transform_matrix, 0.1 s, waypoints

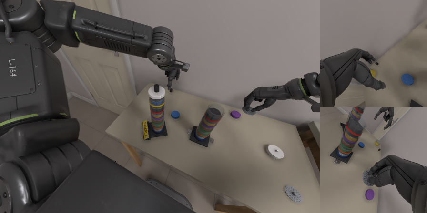R 528 -168 164, 1 -1 -100, 25 97 0, 4, tips 13 31 104, 20 47 105, 5 48 105, -8 34 48, -18 34 44. L 502 160 201, 0 -1 -100, -100 0 0, 67, tips 13 0 104, 20 -79 105, 5 -79 105, -8 -34 55, -18 -33 50. Base. Camera 124 34 488, 59 29 -75, 44 -90 0
right matrix: -0.969 0.248 0.007 0.528 0.247 0.969 -0.005 -0.168 -0.008 -0.003 -1.000 0.164; gripper: 0.004; thumb: 0.013 0.031 0.104; index: 0.020 0.047 0.105; middle: 0.005 0.048 0.105; ring: -0.008 0.034 0.048; little: -0.018 0.034 0.044
left matrix: 0.005 -1.000 0.001 0.502 -1.000 -0.005 -0.005 0.160 0.005 -0.001 -1.000 0.201; gripper: 0.067; thumb: 0.013 0.000 0.104; index: 0.020 -0.079 0.105; middle: 0.005 -0.079 0.105; ring: -0.008 -0.034 0.055; little: -0.018 -0.033 0.050
base: 0.000 0.000 0.000

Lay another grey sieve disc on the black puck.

right matrix: -0.988 0.153 -0.005 0.466 0.153 0.988 0.000 -0.091 0.005 -0.001 -1.000 0.226; gripper: 0.000; thumb: 0.014 0.044 0.100; index: 0.019 0.041 0.103; middle: 0.005 0.041 0.102
left matrix: 0.004 -1.000 -0.003 0.503 -1.000 -0.004 0.001 0.160 -0.001 0.003 -1.000 0.201; thumb: 0.013 0.001 0.105; ring: -0.008 -0.035 0.054
base: 0.000 0.000 0.001
